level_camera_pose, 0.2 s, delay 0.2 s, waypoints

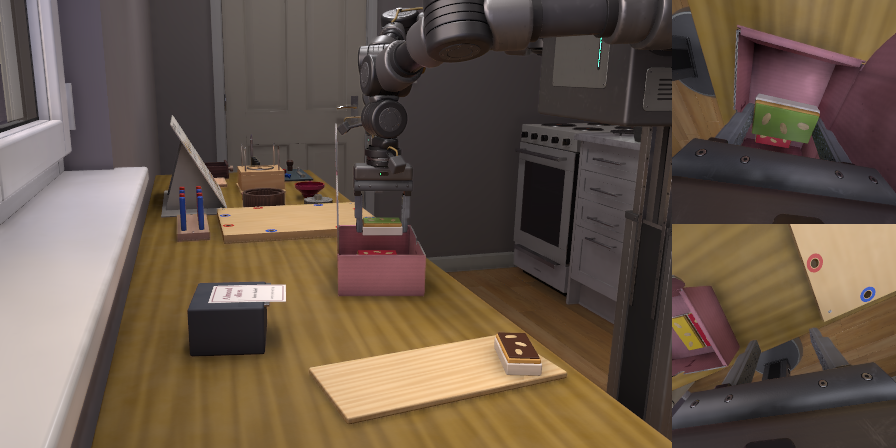R 100 260 1485, 0 100 0, -1 0 100, 70. L 90 291 1196, 0 100 0, -100 0 0, 77. Camera 1206, 0 23 97, 100 0 0
R525565621500600500499500600070 L522573549500600500400500500077

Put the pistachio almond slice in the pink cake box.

L523593549500600500400500500076
